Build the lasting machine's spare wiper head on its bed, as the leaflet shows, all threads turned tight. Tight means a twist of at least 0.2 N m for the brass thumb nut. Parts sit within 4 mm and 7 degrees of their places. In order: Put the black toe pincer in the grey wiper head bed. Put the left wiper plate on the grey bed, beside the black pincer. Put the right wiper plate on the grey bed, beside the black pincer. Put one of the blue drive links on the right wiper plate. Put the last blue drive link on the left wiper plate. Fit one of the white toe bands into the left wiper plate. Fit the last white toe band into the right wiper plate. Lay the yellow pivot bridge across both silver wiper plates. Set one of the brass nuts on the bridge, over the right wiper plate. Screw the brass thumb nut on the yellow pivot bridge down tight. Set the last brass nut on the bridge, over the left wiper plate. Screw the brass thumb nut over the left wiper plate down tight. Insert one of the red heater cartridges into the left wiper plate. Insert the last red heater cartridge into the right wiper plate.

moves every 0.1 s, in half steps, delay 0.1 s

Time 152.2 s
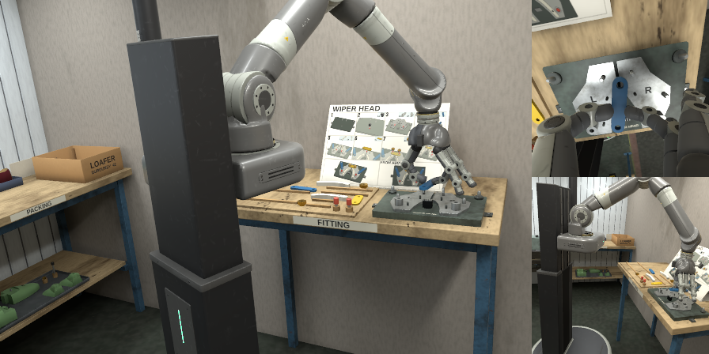C516 R615613588502600497572497431015t500478659i530609670m500516661r470595676e542481575

R598500473501520498500
R581506478501510498500
R558514483501504498500
R530520491
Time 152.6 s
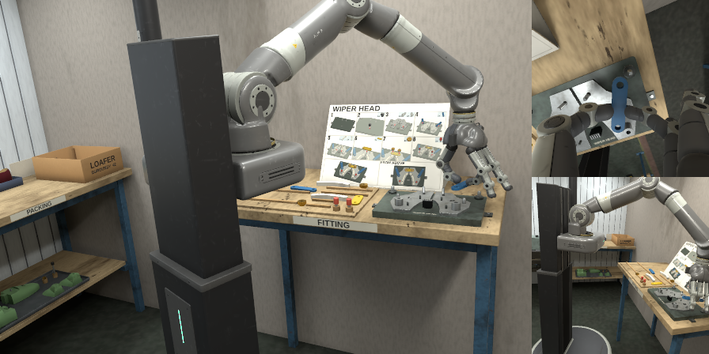C516 R635614583501600497562497422015t500478659i530609670m500516661r470595676e553492572

R508520498499500497500
R500512500
hold
hold
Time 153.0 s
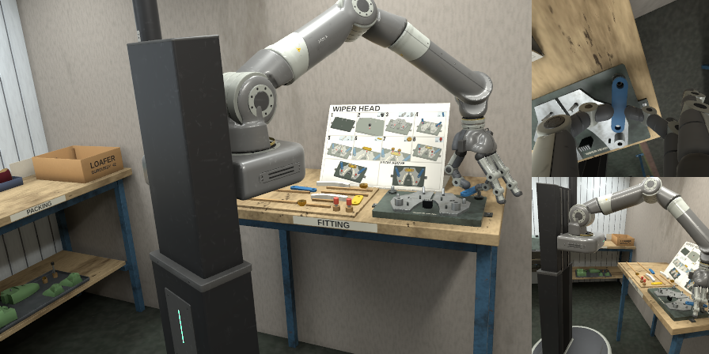C516 R637618582502600497562496422015t500478659i530609670m500516661r470595676e554494572

hold
hold
R499502502502500501500
R497504501504502500500
